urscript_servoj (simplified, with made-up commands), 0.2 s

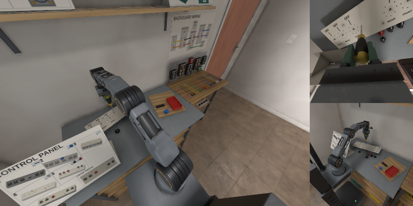R joints -10 48 53 1 77 9, 652 104 256, 4 2 -100, 0 -100 -2, 32. Torso joints 580. Base. Camera 8 122 750, 59 -39 -71, -54 -84 0
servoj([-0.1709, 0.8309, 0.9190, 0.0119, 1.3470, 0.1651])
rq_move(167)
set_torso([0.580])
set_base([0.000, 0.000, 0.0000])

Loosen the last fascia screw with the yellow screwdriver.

servoj([-0.1961, 0.8453, 0.8940, 0.0130, 1.3524, 0.6523])
rq_move(193)
set_base([0.000, 0.000, -0.0002])
